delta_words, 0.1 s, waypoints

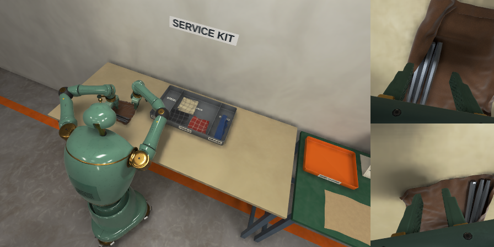R -292 1205 1107, -18 98 3, -23 -1 -97, 31. L -454 1227 1069, -1 100 1, 35 0 94, 57. Base. Camera 1287, 5 78 62, 100 -7 0

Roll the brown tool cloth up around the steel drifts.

R right 13 away 13 tipaway 0 close 5 L right 20 down 10 near 9 tipnear 1 ccw 3 tipright 2 B500500500
